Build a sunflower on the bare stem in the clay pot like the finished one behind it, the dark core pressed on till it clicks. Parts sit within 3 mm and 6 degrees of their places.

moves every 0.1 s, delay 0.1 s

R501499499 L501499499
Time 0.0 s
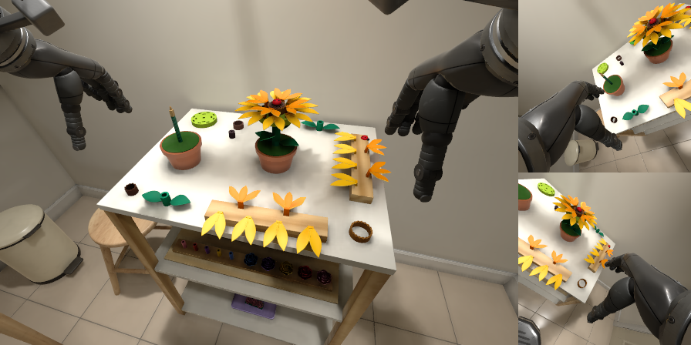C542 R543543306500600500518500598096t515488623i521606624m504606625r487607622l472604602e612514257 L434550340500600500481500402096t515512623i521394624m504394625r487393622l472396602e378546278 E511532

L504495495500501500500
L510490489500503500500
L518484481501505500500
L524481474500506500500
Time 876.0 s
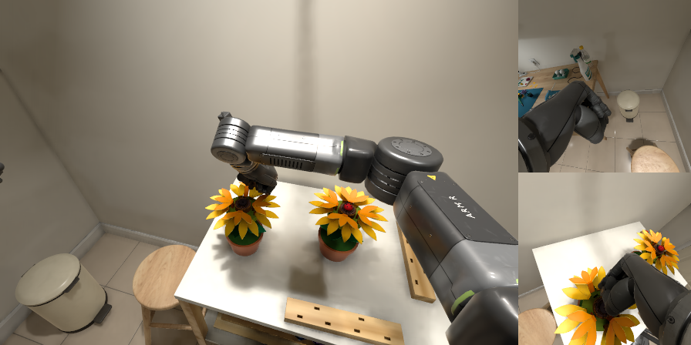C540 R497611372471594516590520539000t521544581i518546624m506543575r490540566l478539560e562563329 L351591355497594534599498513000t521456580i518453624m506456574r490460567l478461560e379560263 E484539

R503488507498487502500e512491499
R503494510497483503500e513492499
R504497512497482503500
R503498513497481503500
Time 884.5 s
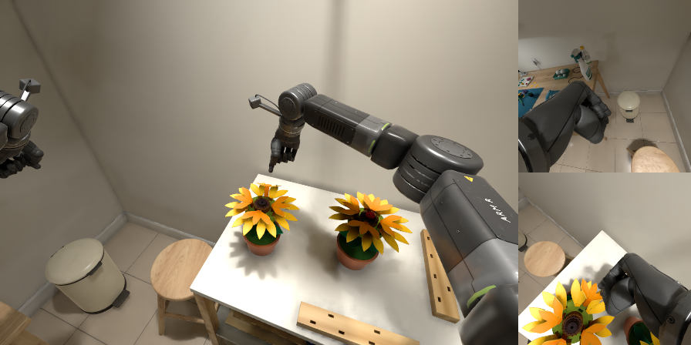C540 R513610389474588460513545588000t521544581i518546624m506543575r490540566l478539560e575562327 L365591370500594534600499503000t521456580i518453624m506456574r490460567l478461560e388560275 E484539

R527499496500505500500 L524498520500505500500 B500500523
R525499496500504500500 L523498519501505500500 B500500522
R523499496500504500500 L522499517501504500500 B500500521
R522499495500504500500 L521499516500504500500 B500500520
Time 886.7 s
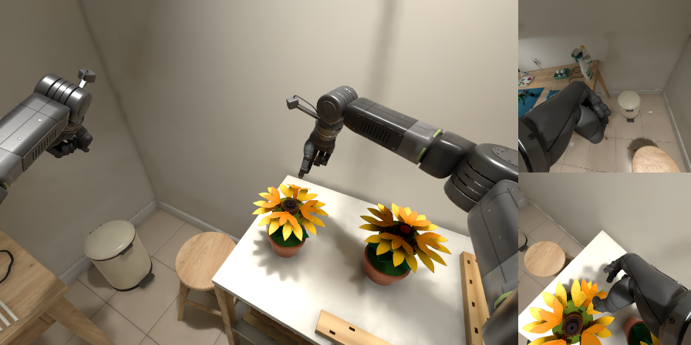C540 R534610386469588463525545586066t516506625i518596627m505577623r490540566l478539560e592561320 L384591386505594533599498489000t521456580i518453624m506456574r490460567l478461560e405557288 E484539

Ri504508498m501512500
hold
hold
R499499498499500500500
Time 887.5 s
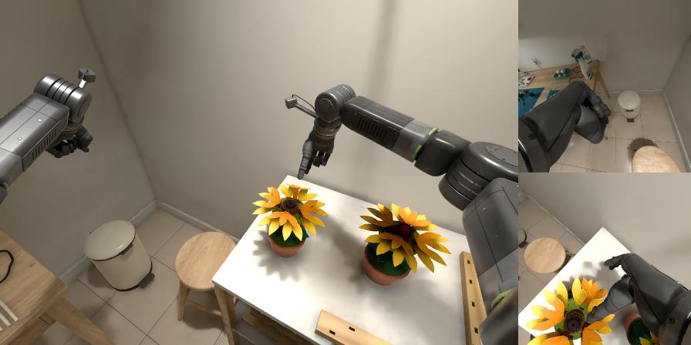C540 R533610385469585458526550582096t515488623i524606624m506606626r490540566l479539560e589561321 L384591386505594533599498489000t521456580i518453624m506456574r490460567l478461560e405557288 E484539

R495499495487500498500
R497499495489500499500
R498499495491500499500
R498498496493500499500
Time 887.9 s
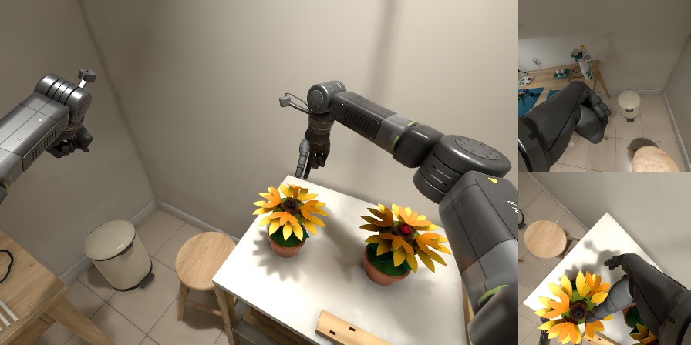C540 R532610383471577443528564572096t515488623i524606624m506606626r490540566l479539560e581561325 L385591386505594533599498489000t521456580i518453624m506456574r490460567l478461560e405557288 E484539

R497498495495500500500
R497499495497500500500
R497499495
R499499497
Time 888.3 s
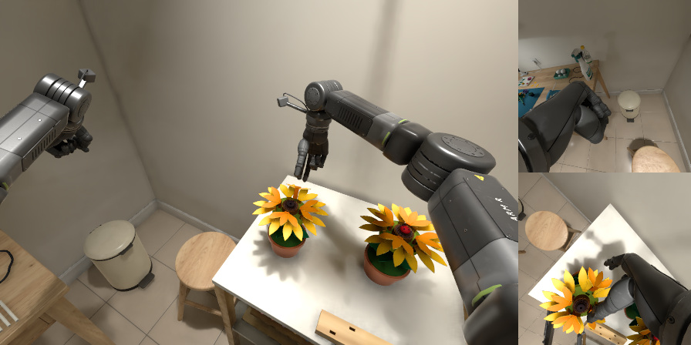C540 R531610382472572437528569566096t515488623i524606624m506606626r490540566l479539560e577560326 L384591386505594533599498489000t521456580i518453624m506456574r490460567l478461560e405557288 E484539

R500499498500500500500
hold
hold
hold
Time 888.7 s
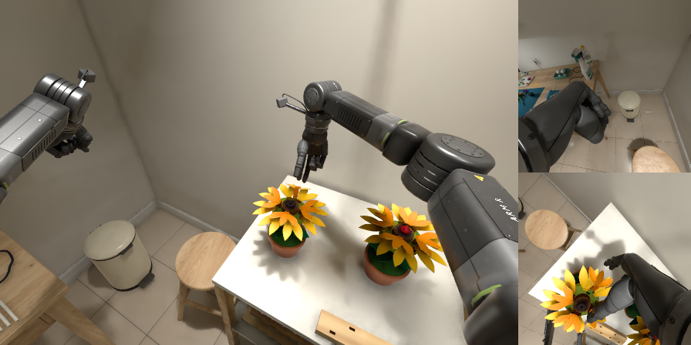C540 R530610381472572436528570566096t515488623i524606624m506606626r490540566l479539560e577561326 L385591386505594533599498489000t521456580i518453624m506456574r490460567l478461560e405557288 E484539

hold
hold
hold
R499498499
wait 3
R499506496
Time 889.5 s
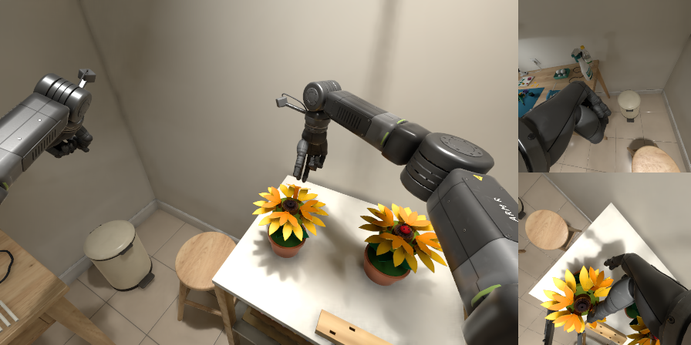C540 R530610381472572436528570566096t515488623i524606624m506606626r490540566l479539560e576560326 L385591386505594533599498489000t521456580i518453624m506456574r490460567l478461560e405557288 E484539

R498512493
R497514492
R497510492
R497507492
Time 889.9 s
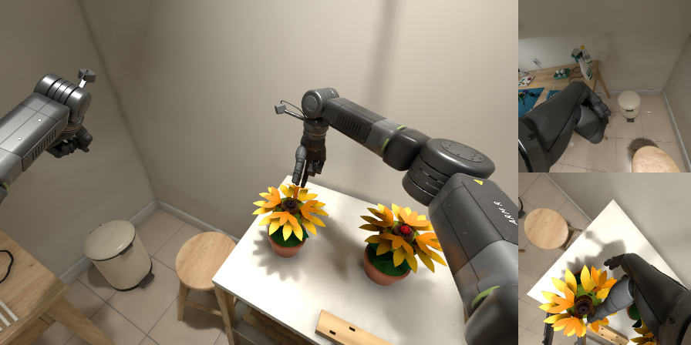C540 R529614379472572436528570566096t515488623i524606624m506606626r490540566l479539560e578563326 L385591386505594533599498489000t521456580i518453624m506456574r490460567l478461560e405557288 E484539

R497503493
R498499494
R498497495
R499496495
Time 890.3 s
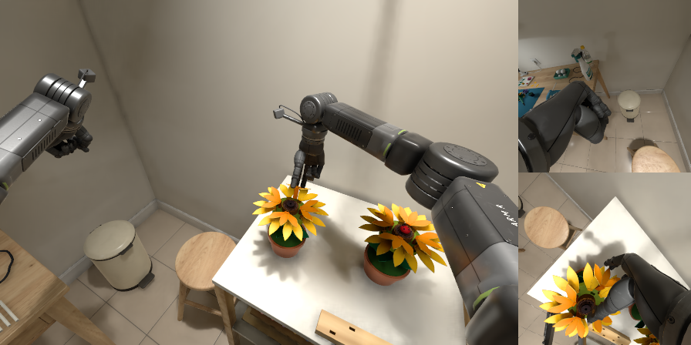C540 R528616377472572436528570566096t515488623i524606624m506606626r490540566l479539560e579564325 L384591386505594533599498489000t521456580i518453624m506456574r490460567l478461560e405557288 E484539

R498496496
R499496497
R499496497
R500496497
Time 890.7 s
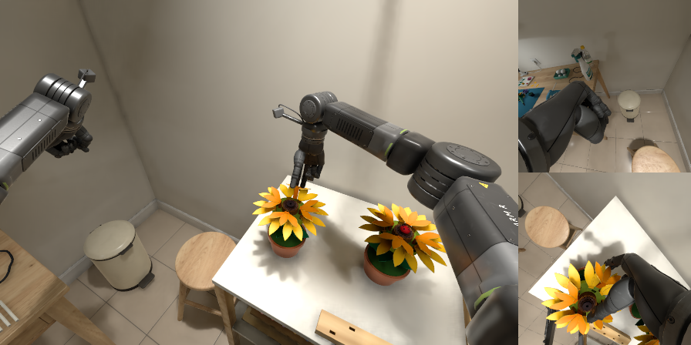C540 R528615376472572436528570566096t515488623i524606624m506606626r490540566l479539560e580564325 L384591386505594533599498489000t521456580i518453624m506456574r490460567l478461560e405557288 E484539

R501497498
R502497498
R502497498
R502497498
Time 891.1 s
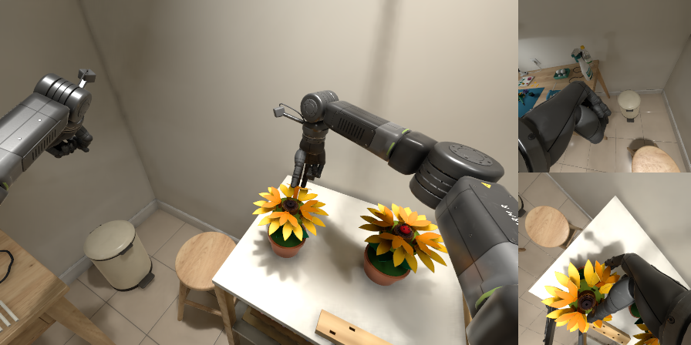C540 R528614376472572436528570566096t515488623i524606624m506606626r490540566l479539560e581564325 L385591386505594533599498489000t521456580i518453624m506456574r490460567l478461560e405557288 E484539

R502498498
R502498497
R502498497
hold
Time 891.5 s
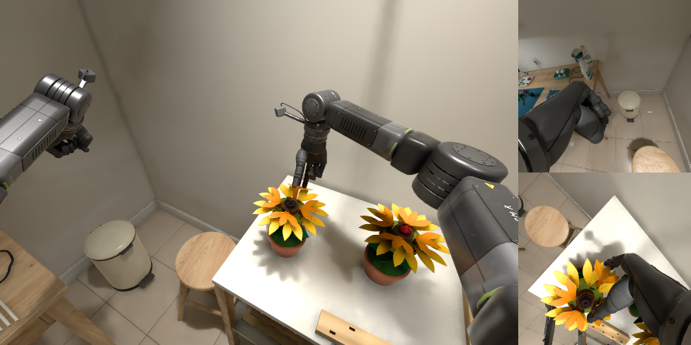C540 R529614375472572436528570566096t515488623i524606624m506606626r490540566l479539560e582563324 L385591386505594533599498489000t521456580i518453624m506456574r490460567l478461560e405557288 E484539

hold
hold
hold
hold
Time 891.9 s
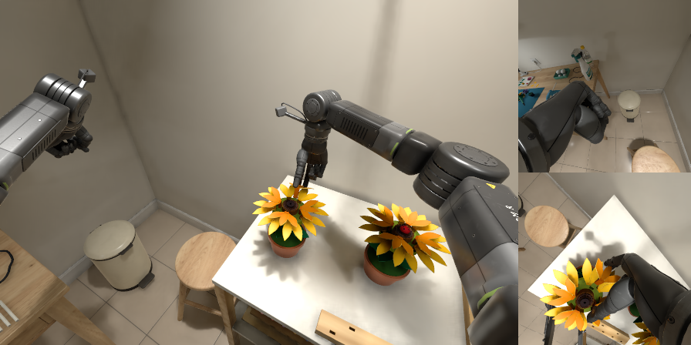C540 R530614375472572436528570566096t515488623i524606624m506606626r490540566l479539560e582563324 L384591386505594533599498489000t521456580i518453624m506456574r490460567l478461560e405557288 E484539

hold
hold
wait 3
R499497498
R499496498
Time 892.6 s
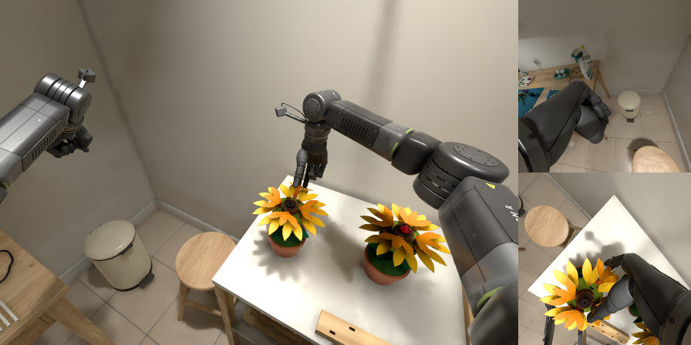C540 R529614375472572436528570566096t515488623i524606624m506606626r490540566l479539560e582563324 L385591386505594533599498489000t521456580i518453624m506456574r490460567l478461560e405557288 E484539

R499496499
R499496499
R499496499
R499496499
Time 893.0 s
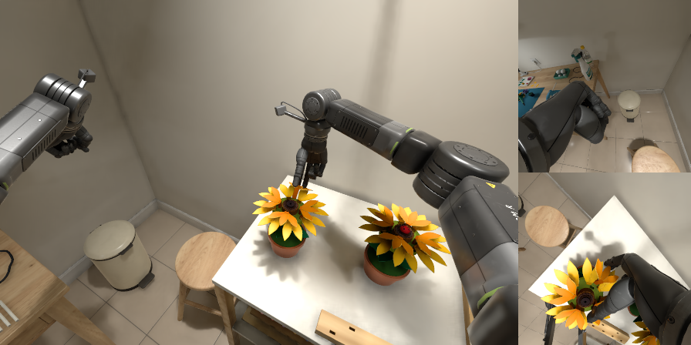C540 R529613375472572436528570566096t515488623i524606624m506606626r490540566l479539560e582563324 L384591386505594533599498489000t521456580i518453624m506456574r490460567l478461560e405557288 E484539

R499496499
hold
hold
hold
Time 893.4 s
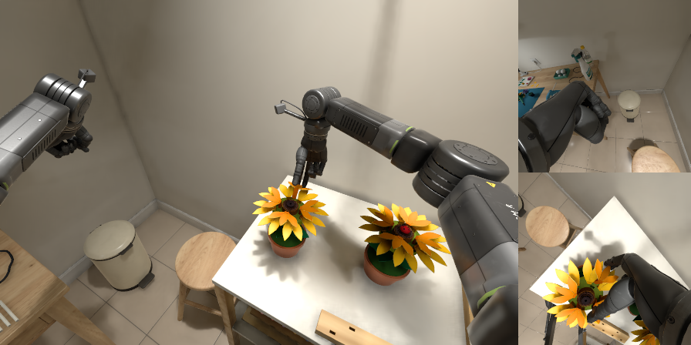C540 R529612375472572436528570566096t515488623i524606624m506606626r490540566l479539560e582563325 L384591386505594533599498489000t521456580i518453624m506456574r490460567l478461560e405557288 E484539

hold
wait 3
R500498498500499500500
R500497498
R500496498500498500500
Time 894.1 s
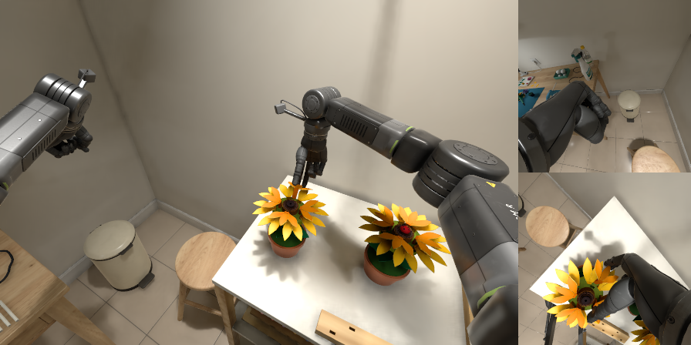C540 R529612375472572436528570566096t515488623i524606624m506606626r490540566l479539560e582563325 L384591386505594533599498489000t521456580i518453624m506456574r490460567l478461560e405557288 E484539

R500496498500497500500
R500496498
R500496498500498500500
hold
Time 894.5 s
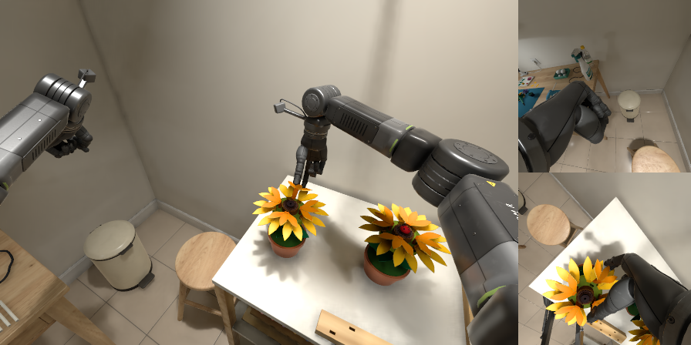C540 R529611375474572435526570567096t515488623i524606624m506606626r490540566l479539560e581562325 L384591386505594533599498489000t521456580i518453624m506456574r490460567l478461560e405557288 E484539

hold
hold
hold
hold
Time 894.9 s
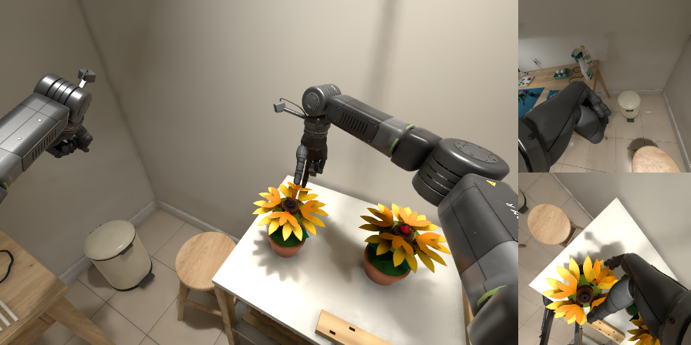C540 R529610375475572435525570567096t515488623i524606624m506606626r490540566l479539560e581562325 L384591386505594533599498489000t521456580i518453624m506456574r490460567l478461560e405557288 E484539

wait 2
R500498499499500500500
R500498499498500501500
R500497500497500501500
R501497500497500502500
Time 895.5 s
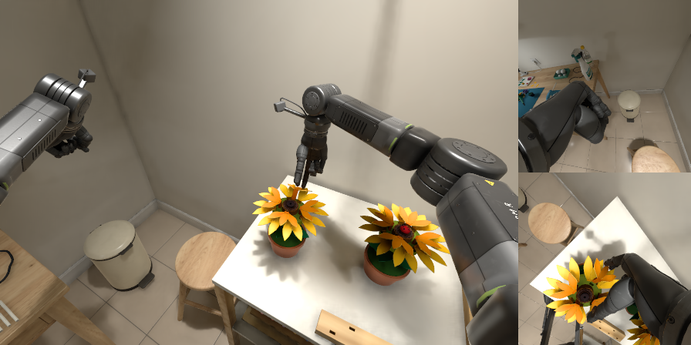C540 R529610375474570433525571566096t515488623i524606624m506606626r490540566l479539560e581562325 L384591386505594533599498489000t521456580i518453624m506456574r490460567l478461560e405557288 E484539

R500496500497500502500
R500496499496500502500
R500496499496500501500
R500496500497500501500
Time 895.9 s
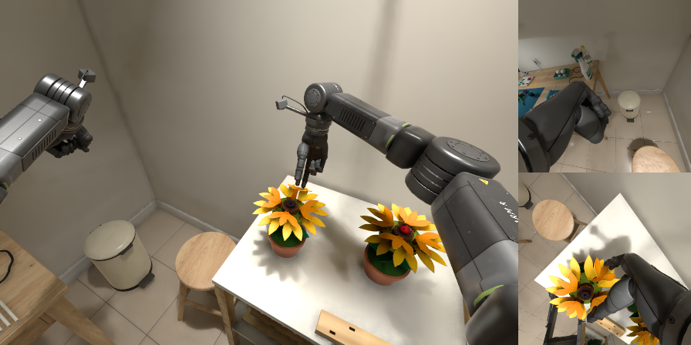C540 R529609375472566430523575562096t515488623i524606624m506606626r490540566l479539560e579562326 L385591386505594533599498489000t521456580i518453624m506456574r490460567l478461560e405557288 E484539

R500496500497500501500
R500495499497500501500
R500496498498500501500
R499496498499500501500
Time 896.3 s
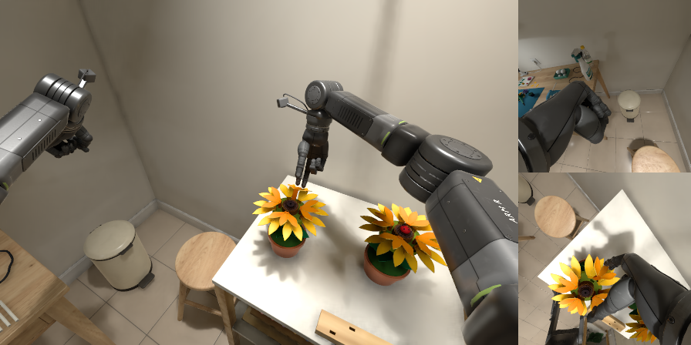C540 R530607375472562427522578558096t515488623i524606624m506606626r490540566l479539560e576561326 L385591386505594533599498489000t521456580i518453624m506456574r490460567l478461560e405557288 E484539

R499496498
R499496498
hold
hold
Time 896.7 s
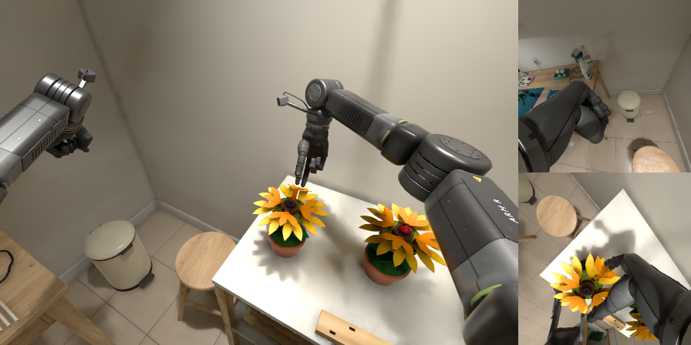C540 R529606375471561427521579558096t515488623i524606624m506606626r490540566l479539560e576561327 L384591386505594533599498489000t521456580i518453624m506456574r490460567l478461560e405557288 E484539

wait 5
R500500500t500505501i500492501m500495499
R501501502501501499500t500511501i500486501m500489499
R502503504502501499500t500513501i500486501m500488500
R503503505503501499500t500513500i500488500m500487500
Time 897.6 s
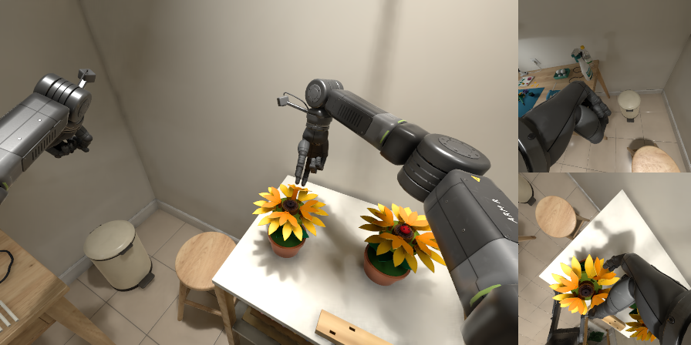C540 R530607376471562427522578558086t516496624i524595625m506598625r490540566l479539560e575561327 L384591386505594533599498489000t521456580i518453624m506456574r490460567l478461560e405557288 E484539

R503504505503501499500t499511500i500495500m500488500e498497501
R503505505503502498500t499506500i500496500m500495500
R503506505503502498500t500502500i500501500
R503507505503502499500t500502500i500499500m501500500r500501499l500501499
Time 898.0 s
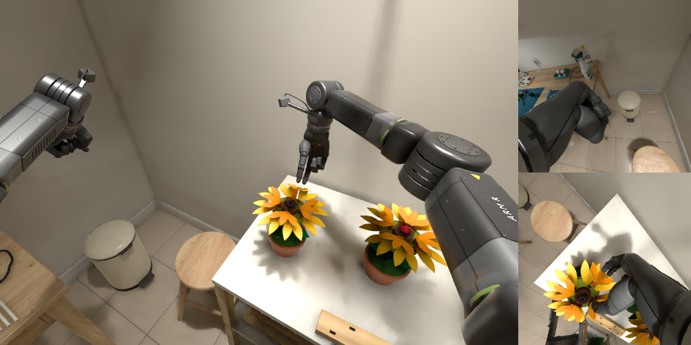C540 R531609379471566430525575561064t515508624i524587626m506587625r490540566l479539560e575560327 L385591386505594533599498489000t521456580i518453624m506456574r490460567l478461560e405557288 E484539

R502507505503501499500i500498500m500498500r500501500l500501500
R502506504502501499500i500499500m500499500
R501505503502501499500t500501500i500499500m500499500r500500499l500500499
R501504502t500502500r500499500l500499500
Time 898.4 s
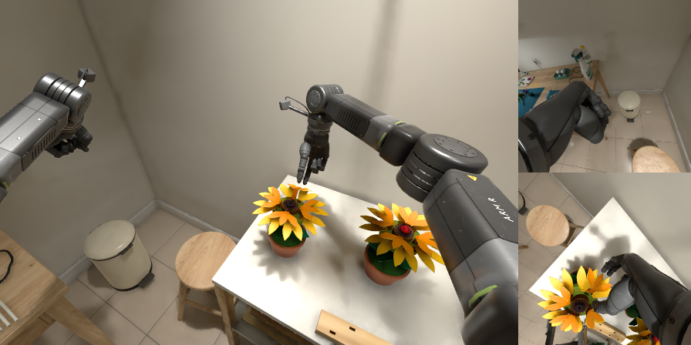C540 R532612382471568433527573562062t515509624i524586626m506586625r490541566l478540559e575561327 L385591386505594533599498489000t521456580i518453624m506456574r490460567l478461560e405557288 E484539

R501502500m500499500r500500499l500500499
R500500499t500499500i500499500r500500501l501500501
Rt500499500m500499500
hold
hold
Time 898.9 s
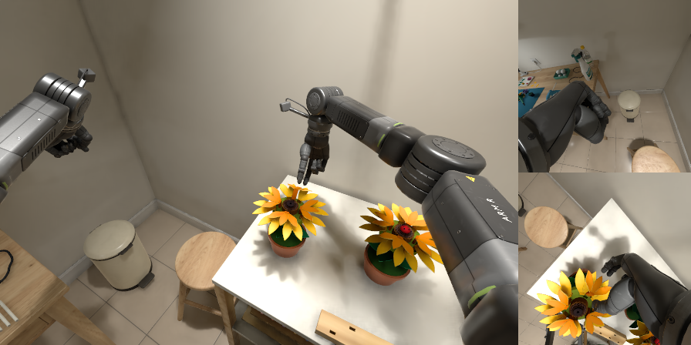C540 R532614382470569434527573563060t515510624i524585626m506585625r491540566l479539560e574562327 L385591386505594533599498489000t521456580i518453624m506456574r490460567l478461560e405557288 E484539

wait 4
R500503497
R500507496
R499509495
R498508494
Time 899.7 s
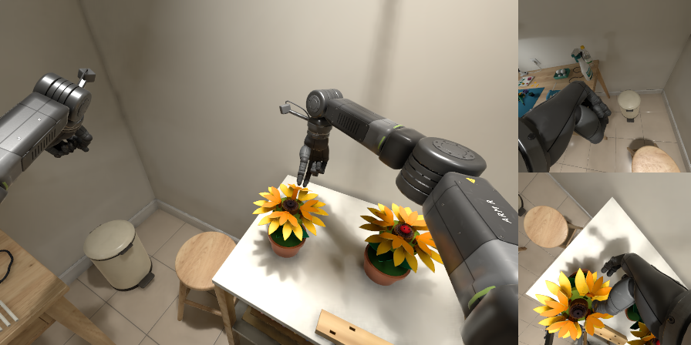C540 R532616382471569434527573563060t515510624i524585626m506585625r491540566l479539560e575563327 L385591386505594533599498489000t521456580i518453624m506456574r490460567l478461560e405557288 E484539

R497506492
R497503491
R497500492
R497497493
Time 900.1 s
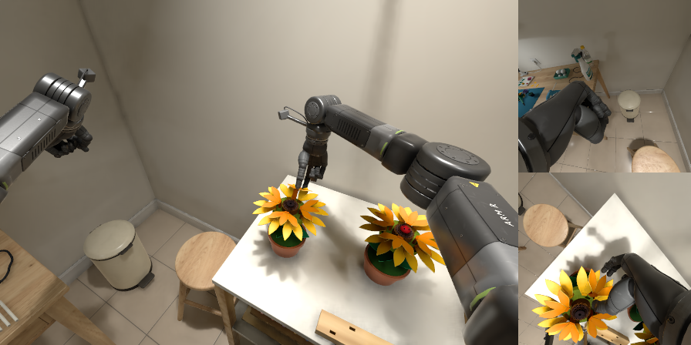C540 R531618379471569434528572563060t515510624i524585626m506585625r491540566l479539560e577564326 L385591386505594533599498489000t521456580i518453624m506456574r490460567l478461560e405557288 E484539

R498495495
R499494497
R500494498
R500495499
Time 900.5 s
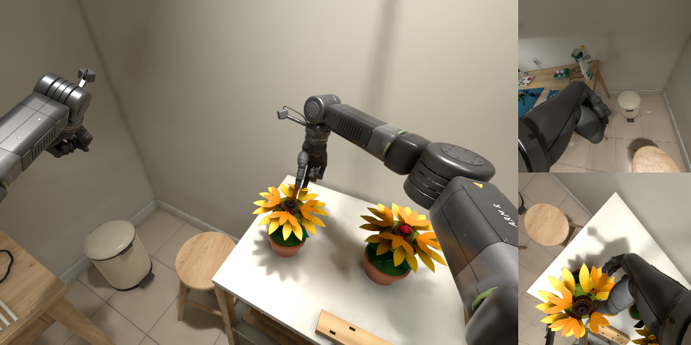C540 R530617378471569434527573563060t515510624i524585626m506585625r491540566l479539560e578564325 L384591386505594533599498489000t521456580i518453624m506456574r490460567l478461560e405557288 E484539

R500495499
R499495499
R499496498
hold
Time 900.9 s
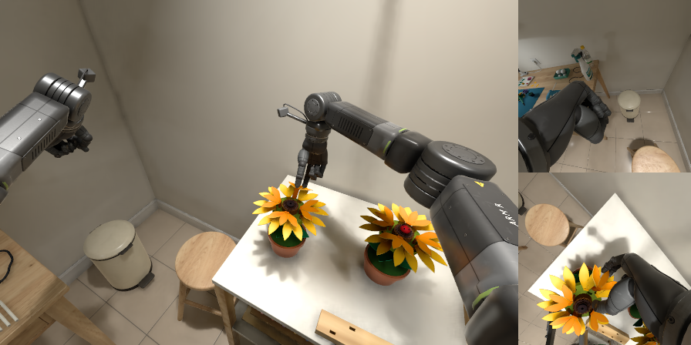C540 R530615378470569434527573563060t515510624i524585626m506585625r491540566l479539560e578564325 L385591386505594533599498489000t521456580i518453624m506456574r490460567l478461560e405557288 E484539

hold
hold
hold
hold
hold
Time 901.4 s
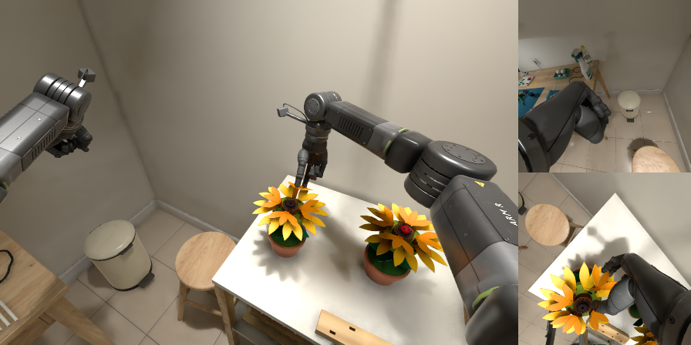C540 R530615378470569434527573563060t515510624i524585626m506585625r491540566l479539560e579564325 L385591386505594533599498489000t521456580i518453624m506456574r490460567l478461560e405557288 E484539

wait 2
R500497499
R500496499
R499495498
R499496498
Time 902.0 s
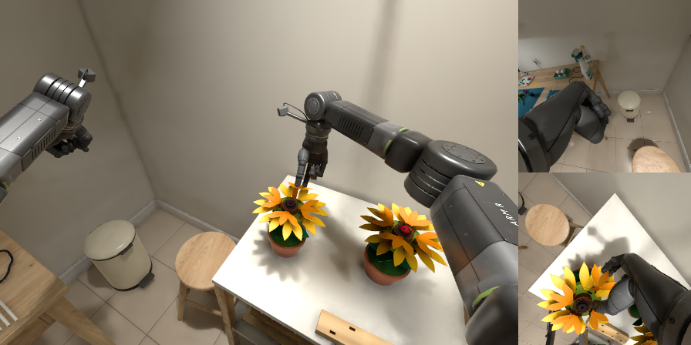C540 R530615378470569434527573563060t515510624i524585626m506585625r491540566l479539560e579563325 L385591386505594533599498489000t521456580i518453624m506456574r490460567l478461560e405557288 E484539

R499495498
hold
R499495498
R499496498
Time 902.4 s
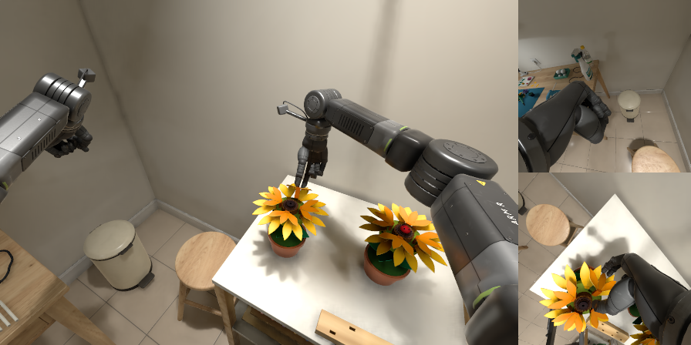C540 R530613378470569434527573563060t515510624i524585626m506585625r491540566l479539560e579563326 L385591386505594533599498489000t521456580i518453624m506456574r490460567l478461560e405557288 E484539

R499495498
R500496497
R500495497
R499496497
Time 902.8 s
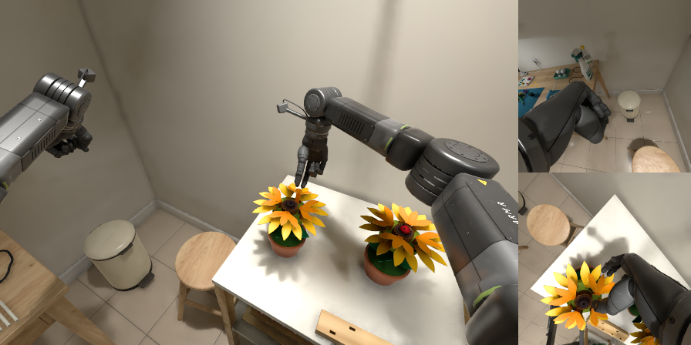C540 R530612377471569434527573563060t515510624i524585626m506585625r491540566l479539560e579562325 L385591386505594533599498489000t521456580i518453624m506456574r490460567l478461560e405557288 E484539

R499496497
R499496497
hold
hold
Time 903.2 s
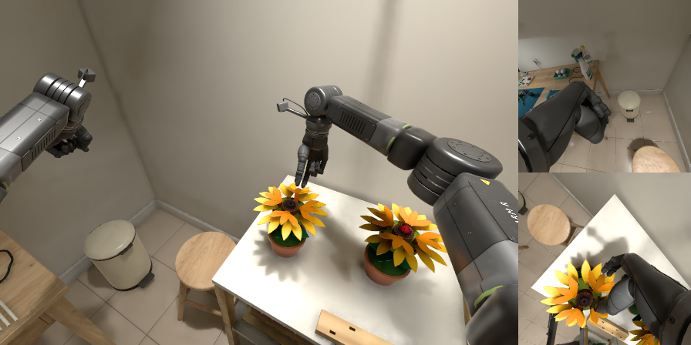C540 R530611377470569434527572563060t515510624i524585626m506585625r491540566l479539560e580562325 L384591386505594533599498489000t521456580i518453624m506456574r490460567l478461560e405557288 E484539

hold
hold
hold
hold
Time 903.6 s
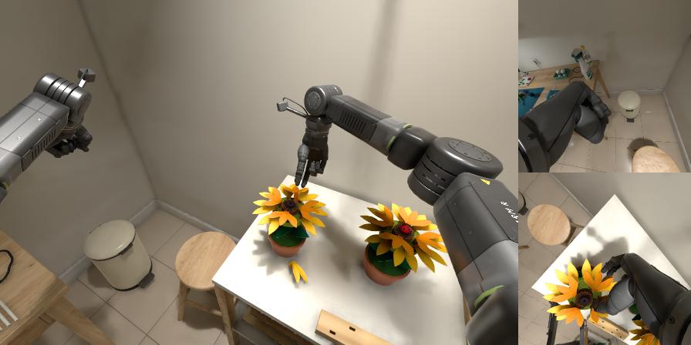C540 R530611377470569434527573563060t515510624i524585626m506585625r491540566l479539560e580562325 L384591386505594533599498489000t521456580i518453624m506456574r490460567l478461560e405557288 E484539

hold
hold
R500497499
R501495500
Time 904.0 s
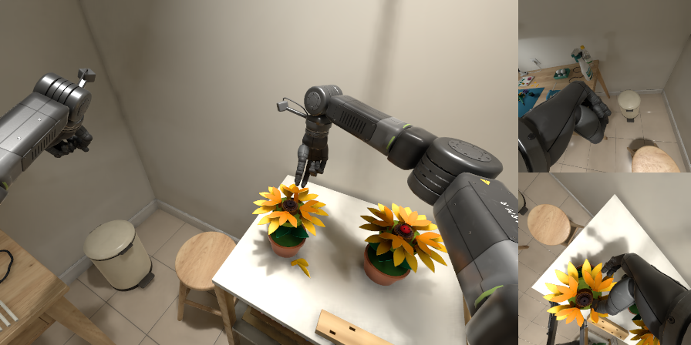C540 R530611377470569434527573563060t515510624i524585626m506585625r491540566l479539560e579562325 L385591386505594533599498489000t521456580i518453624m506456574r490460567l478461560e405557288 E484539

R502491501502500499500
R502489501504500498500
R501485499508498497500
R500483496510494496500
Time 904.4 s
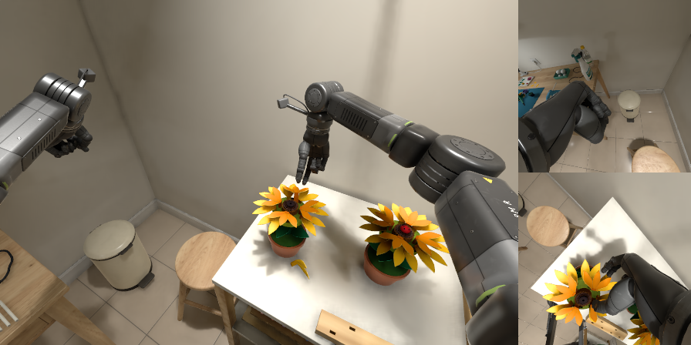C540 R530608378471571435528571565060t515510624i524585626m506585625r491540566l479539560e580561325 L385591386505594533599498489000t521456580i518453624m506456574r490460567l478461560e405557288 E484539

R500482494513491495500e513486496
R499484492513490495500e512489496
R499488494508493497500e507495497
R499495497503497499500e501498500
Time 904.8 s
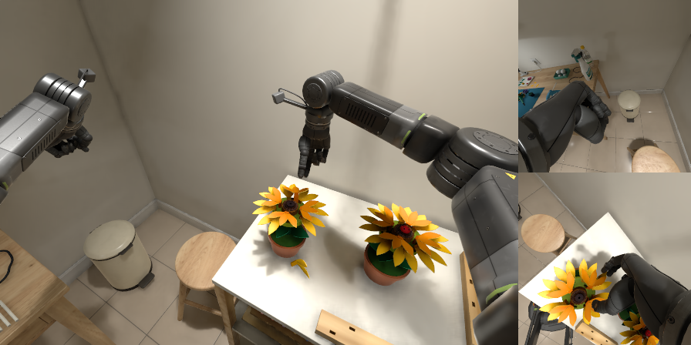C540 R531603376483582446525557578060t515510624i524585626m506585625r491540566l479539560e586556323 L384591386505594533599498489000t521456580i518453624m506456574r490460567l478461560e405557288 E484539

Re498500501
hold
hold
hold
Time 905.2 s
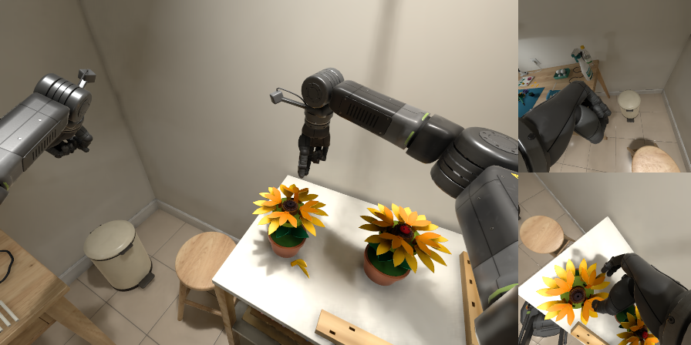C540 R531602376485584447523555580060t515510624i524585626m506585625r491540566l479539560e586556323 L384591386505594533599498489000t521456580i518453624m506456574r490460567l478461560e405557288 E484539

hold
hold
Rt500497500i499503500m500495499
Rt500491501i497508501m499479490
Rt500486501i495517500m499466472
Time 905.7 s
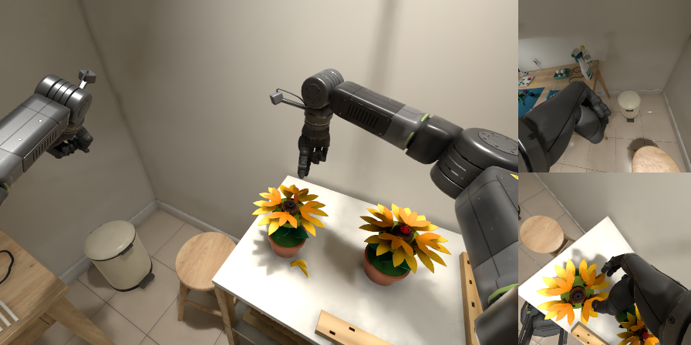C540 R531602376485584447523555580060t515509624i524585626m506584625r491540566l479539560e586557323 L384591386505594533599498489000t521456580i518453624m506456574r490460567l478461560e405558288 E484539

Rt501484499i495516498m500467457
Rt501491499i495508498m502481466
Rt500492498i496504498
Rm500498493
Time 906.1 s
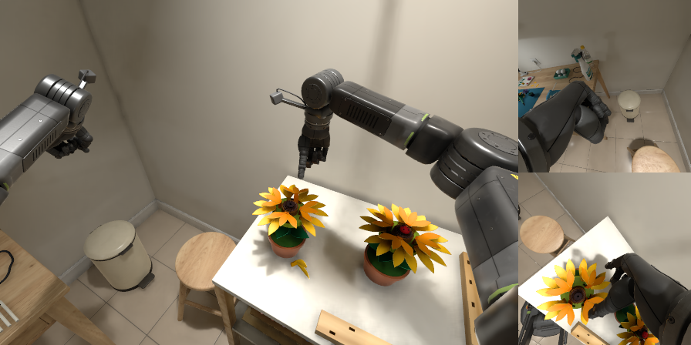C540 R531602376485584447523555580065t515492624i518601626m506545584r491540566l479539560e586557323 L384591386505594533599498489000t521456580i518453624m506456574r490460567l478461560e405558288 E484539

Rm500500494
hold
R500498498501499500500t500507501i500498500
R499497498503493499500t500512501i500492500
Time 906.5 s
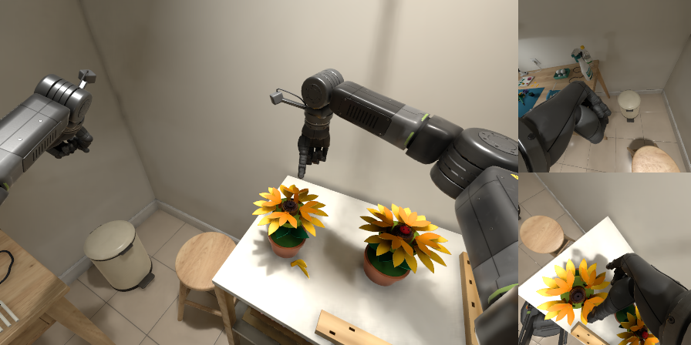C540 R531602376485584447523555580070t515488623i515602625m506544575r491540566l479539560e586557323 L384591386505594533599498489000t521456580i518453624m506456574r490460567l478461560e405558288 E484539

R498495497506487499500t500515501i500490500
R497495495508483499500t500513500i500492499
R497496494509482500500t500513500i500491499
R497497494509482501500t500513500i500488500
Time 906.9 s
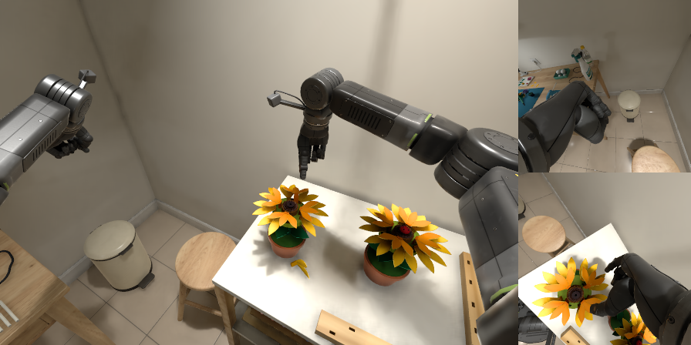C540 R531601376494587452511549587049t515503624i515591625m506544574r491540566l479539560e588556322 L385591386505594533599498489000t521456580i518453624m506456574r490460567l478461560e405558288 E484539

R496497494508482501500t500513500i500487500
R497498494508482501500t500511500i500487500
R496499494508482502500t500509500i500488500
R497500494508482503500t500508500i500490500
